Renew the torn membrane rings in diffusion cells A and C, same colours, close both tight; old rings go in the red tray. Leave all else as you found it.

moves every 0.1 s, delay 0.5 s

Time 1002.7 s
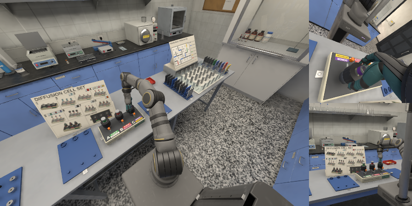C548 R454647368500600500503500400059t512504605i518575606m504575606e497591332

R501500500500503500500i500496500
R501499500500506500500t500503500i500496500m500495500
R501499500500512500500t500503500i500496500m500495500
R502499500500520500500t500503500i500501500m500495500
R502500500501536500500t500503500m500500499
R502500499501552500500t500504500i500497500m500498499
R501500499500564500500t501516498i499488499m500493498
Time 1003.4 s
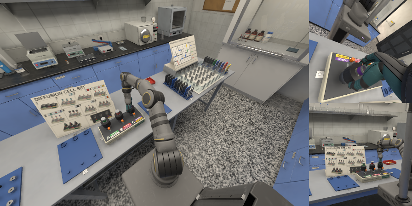C548 R455647368500600500501500400052t513506605i518571606m504570606e498590332

R501499498499569501500t503527495i499480497m500488498
R500499499499571501500t504531493i499480496m500488497
R500499499500572501500t504532492i500479496m500487497
R499499499500572501500
R499499498500571501500t504532492
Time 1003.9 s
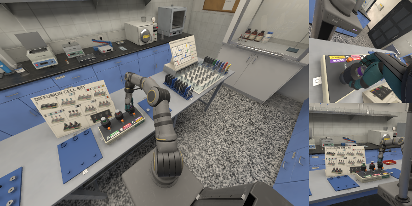C548 R455647367500600501458501409049t512508605i518570606m504570605e509581329

R499499499500571501500
R499499499500569500500
R499499499500560500500
R499499499500548500500
R499499499501539501500t507533492i498481496
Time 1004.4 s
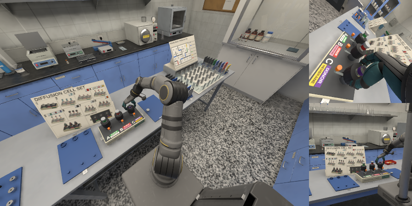C548 R454647367500600501401500486046t511509605i519567605m503567605e517564312

R499499499501535501500
R498499499501534501500
R498499499500533501500e474499481
R497499499500532500500
R498499500500532500500
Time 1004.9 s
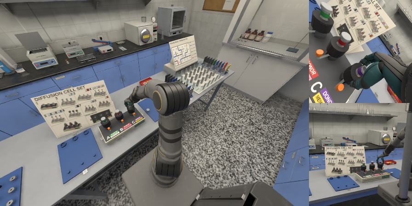C548 R454648367501600500429501570045t511509604i518568605m503568605e508555297

R498499500501537499500
R498499501501549499500e467508492
R498498502502561499500
R498498502502568499500
R498498502502570499500
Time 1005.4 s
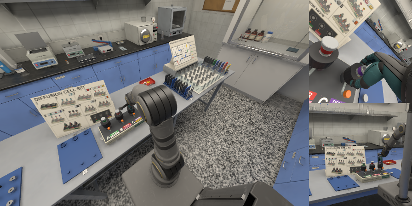C548 R454648367500600499464501593046t512510604i517568605m502568605e497555289

R498499502501571499500
R499499502501568500500t504532492i500479496
R499499501501561500500
R500499500500552500500
R500499500500543499500
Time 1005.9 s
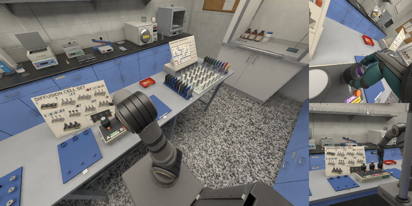C547 R454648368500600499539501592046t513509605i517568605m503567605e482560288

R500499499499535499500t511531493m500485497
R500499497499529500500
R500499496499523500500t516531493
R500499496t518531492
hold
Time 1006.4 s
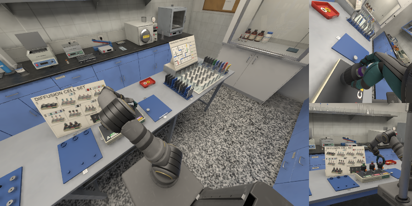C548 R455648368500600501597500524045t506510604i519567605m504569605e469573296

Rt521531492m499484496
hold
R499499498500503500500t521532491
R499499499
Rt521532491i495479495
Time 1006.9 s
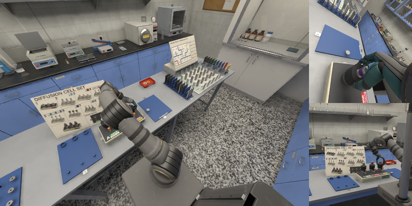C548 R455648368500600500600500498044t503511603i522566606m504570606e467578301

Rt515527494i496482496m499488497
Rt507510499i498493499m500495499
R500498500500504500500t499500500i501500500m501500500
Rt500499500i501501500m501502500
R500498501500504500500t500498500i500501500m500502500
Rt501498500i500502500m500502500
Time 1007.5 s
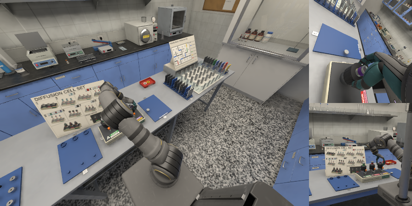C548 R455648368500600500600500497045t507511604i520568606m503569606e467578301

R500498500500503500500t502494500i500504500m500505500
Rt504493500i498507500m500507500
R500498500500502500500t505495501i498505500m500505500
R500494500t505499501i497501500m500501500
R501489500500498500500m500498500
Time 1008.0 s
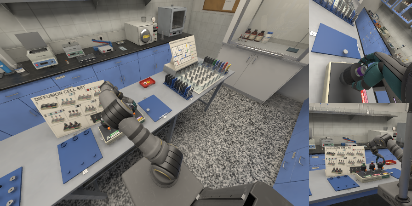C548 R455647368500600500600500493050t505508604i521571605m503572606e467579302

R501489500500480500500
R501492501500458500500t501501500
R501496501500440500500
R500498500499432500500
R500500499500428500500t501500500
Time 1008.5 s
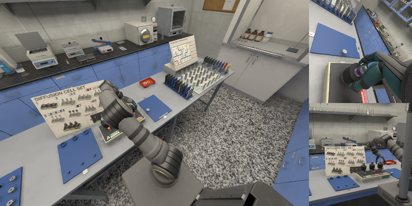C548 R454645368500600501600500491061t511503605i518576606m504577606e467579302

R500501499500428500500
R499501499500427500500
R499499499500429500500
R499486499500443500500
R502472500501460500500
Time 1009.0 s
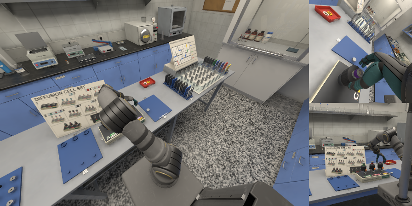C548 R455643368500600500571500570059t512504605i518575606m504575606e476564290

R514467507501474500500
R528472515500480500500
R543488523500482500500
R551504528500483500500
R552521529500483500500
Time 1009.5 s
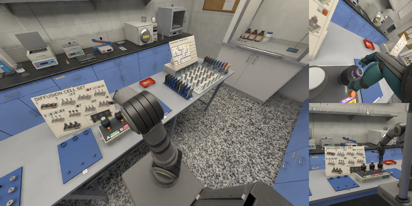C548 R455639368500600500496500600059t513504605i518575606m504575606e496554285

R550533528501483500500
R543544524501482500500
R536552520501482500500
R526555514501482500500
R517553510501483500500
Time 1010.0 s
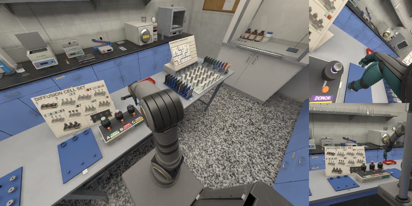C548 R470636376500600499473501596059t513504605i518575606m504575606e504553287

R510544506501483500500
R505532503501483501500
R502518502501487501500
R500508501
hold
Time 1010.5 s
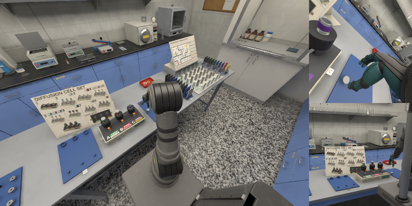C548 R484659384501600500448500585059t513504605i518575606m504575606e509559304

hold
R500500500
hold
hold
R499505499t500504500i500496500m500495500
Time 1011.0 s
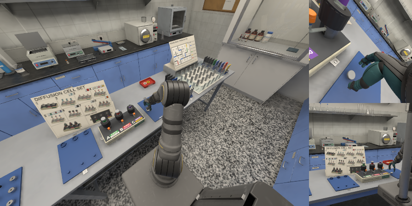C548 R484666384500600501437499577059t513504605i518575606m504575606e516563312

R499510498499500499500
R499513498m500495500
R500513499t500504500i500496500m500495500
R500512500i500496500m500495500
R500510501t500504500i500496500m500494500
R500507501t500504500i500496500m500494500
R500504501t500504500i500495500m500494500
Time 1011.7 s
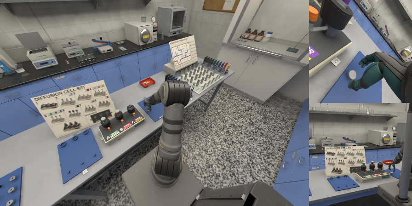C548 R484668384500600500437500577051t513507605i518572606m504571606e517564313

Rt500504500i500495500m500494500
Rt500504500i500494500m500494500
Rt500504500i500494500m500494500
Rt500505500i500494500m500494500
Rt500505500i500494500m500494500
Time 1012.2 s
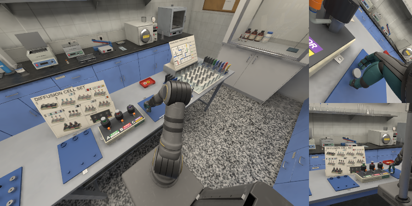C548 R484672384501600500437500578039t513512605i518566606m504563606e519567316

Rt500505500i500494500m500494500
Rt500505500i500494500m500493500
Rt500500499m500499499
Rt500507498i500496498m500497498
Rt500513497i500494498m500496498
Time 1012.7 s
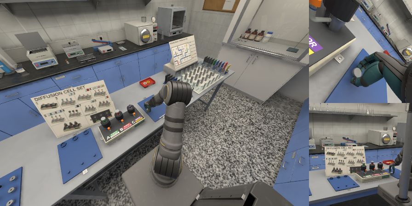C548 R484672384501600500437500577026t513517605i518558606m504555606e519567316

Rt501518496i500492497m500495498
Rt501512498i500495499m500496499
R499496500500497500500i499494498m500496498
R499488500500491500500
R498475499500485500500
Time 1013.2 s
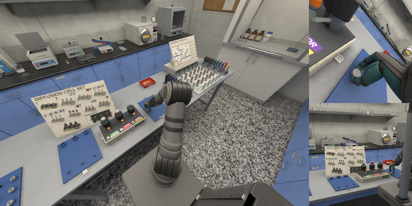C548 R484672384501600500437500577021t513519604i518553605m503551606e519567316

R497459499500482500500
R494446496500481500500
R489437494499481500500t500512497i500492498
R482435490499481500500t500513497m501495498
R473436486499480500500t501515496i500491497
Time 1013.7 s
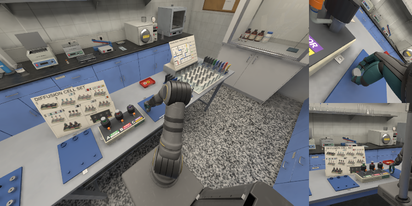C548 R484669384500600500431500572020t513520605i517554605m503551606e517565314

R463443481499480500500
R454452477499480500500
R448465474500480500500
R445480473500481500500
R453496476500481500500t501513497
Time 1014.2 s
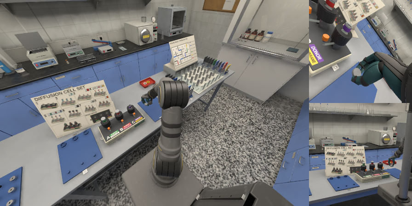C548 R479647382500600501415500553020t513520605i518554606m503551606e513558304

R466507483500481500500t501510498i499493498m500496498
R480511491500484501500
R490509496499489501500
Rm500497499
hold
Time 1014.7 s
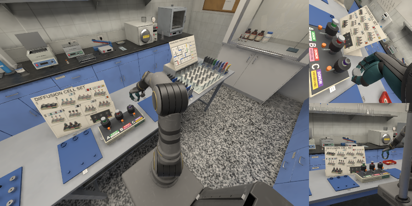C548 R460631371501600500404500527020t513520604i518554605m504551606e509556298

R501500500500500500500
hold
hold
R501502500
R502505500
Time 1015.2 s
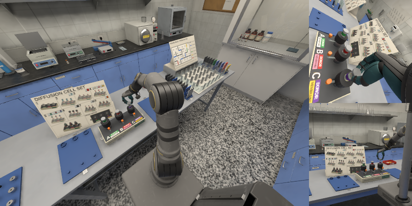C548 R453634368500600500401500510020t513520605i518554605m503551605e508557302

R502507500
R501508501
R500508501
R500508500
R500505500
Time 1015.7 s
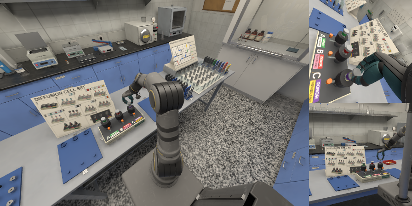C548 R454635368500600500401500510020t513520605i518554605m503551605e508557302

hold
hold
hold
Rt500505499i500497499m500498499
R500500500500501500500t499500500i500499500m500499500
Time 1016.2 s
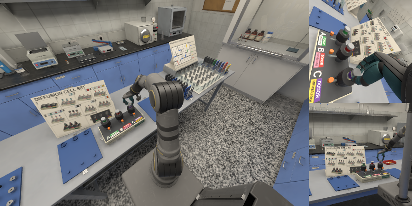C548 R454638368500600500401500510020t513520605i518554605m503551605e508558303

R500500500500502500500t500499500i500501500m500501500
Rt500499500i500502500m500502500
R500500501500502500500t500498500i500503500m500503500
R500499501500502500500t500497500i500503500m500503500
R500493501500504500500t500493500i500508500m500512500
R501484500500506500500t500489500i500513500m500514500
R504471500500507500500t500485500i500517500m500519500
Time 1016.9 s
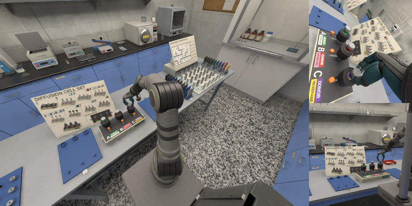C548 R454638368500600500401500512023t513518605i518555605m503552606e508558303

R509460500500508500500t500483500i500518500m500518500
R523453500500508500500t500483498i500518499m500520499
R536451499500508500500t500487498i500513499m500516499
R547457498500508500500
R550465498500508500500i500504499
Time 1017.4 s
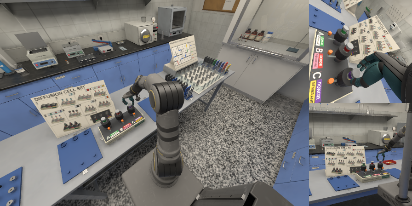C548 R454635368500600500401500517043t513510605i518566606m503565606e508556299

R543478498499508500500
R533489499499507500500
R520497500499505500500
hold
hold
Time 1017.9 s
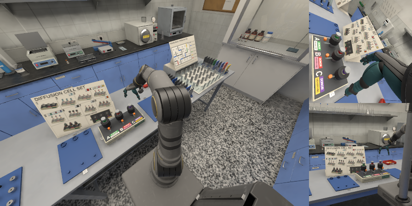C548 R466617367500600501404500528080t513490603i518587605m503589605e511553288

hold
hold
hold
hold
hold
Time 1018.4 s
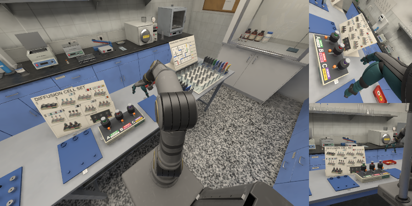C548 R477613367500600500406500535080t513489603i518589604m503589605e511552285

hold
hold
hold
hold
hold
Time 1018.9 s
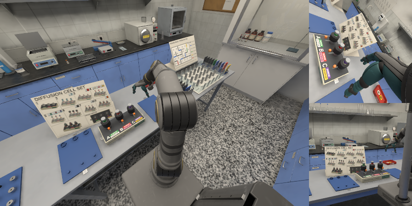C548 R477613367500600500407500535080t513489603i518589604m503589605e511552285

hold
hold
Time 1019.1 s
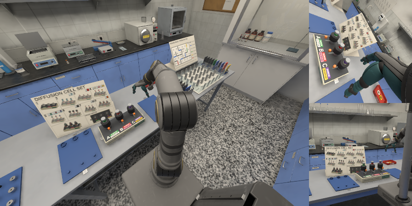C548 R477613367500600500407500535080t513489603i518589604m503589605e512552285

hold
hold
hold
hold
hold
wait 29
done
